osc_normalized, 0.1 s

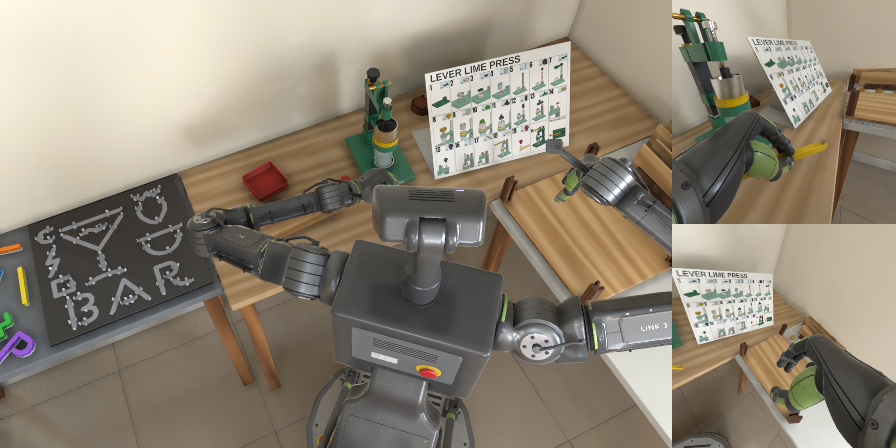R 341 -231 361, 9 24 -97, 94 -34 1, 30, tips 15 24 124, 24 70 125, 7 69 125, -10 41 66, -22 39 60. L 443 128 75, 19 -61 -76, -95 7 -29, 1, tips 14 -35 124, 22 -47 123, 6 -56 125, -10 -43 56, -22 -41 51. Base. Camera -470 -24 1309, 53 19 -83, 30 -95 -3

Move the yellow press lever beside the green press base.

[0.000, 0.000, 0.000, 0.000, 0.000, 0.000, 0.38, 0.000, 0.000, 0.000, 0.000, 0.000, 0.000, 0.000, 0.000, 0.000, 0.000, 0.000, 0.000, 0.000, 0.000, 0.000, 0.003, 0.004, -0.045, 0.000, 0.000, 0.000, 1.00, 0.000, 0.000, 0.000, 0.000, 0.000, 0.000, 0.000, 0.000, 0.000, 0.000, 0.000, 0.000, 0.000, 0.000, 0.000, 0.000, 0.000, 0.000]
